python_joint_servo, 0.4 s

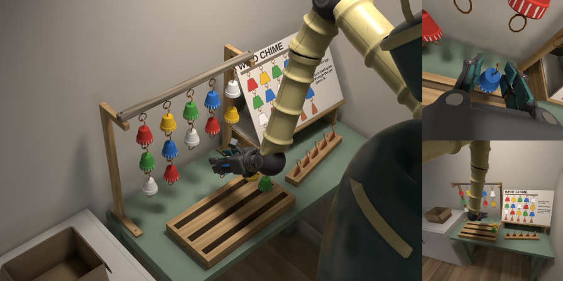R joints 110 5 17 114 5 57 -21, 767 -82 168, 81 13 -57, 15 -99 -1, 44. Torso joints 826. Camera -308 685 1403, 63 -42 -66, -55 -83 1
arm.servo_j([1.923, 0.095, 0.299, 1.986, 0.080, 0.995, -0.374])
arm.gripper.move(0.044)
torso.move(0.826)

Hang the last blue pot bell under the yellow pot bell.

arm.servo_j([1.981, 0.207, 0.232, 1.953, -0.024, 0.875, -0.366])
arm.gripper.move(0.036)
